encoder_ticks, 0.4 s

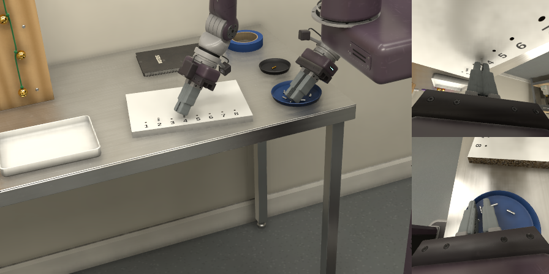R joints -25 73 39 55 93 47 18, 372 142 22, -15 75 -65, 98 19 -1, 14. L joints 18 75 10 87 98 -37 -13, 396 433 44, -15 57 -81, -97 -26 0, 4. Torso joints 847. Camera -1006 836 855, 81 -27 -52, -34 -94 -6
1758,2878,2494,2674,3107,2588,2247,14,2247,2904,2165,3032,3167,1631,1895,4,847

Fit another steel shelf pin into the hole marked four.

1759,2878,2495,2673,3108,2588,2246,14,2247,2908,2165,3029,3166,1632,1896,0,846
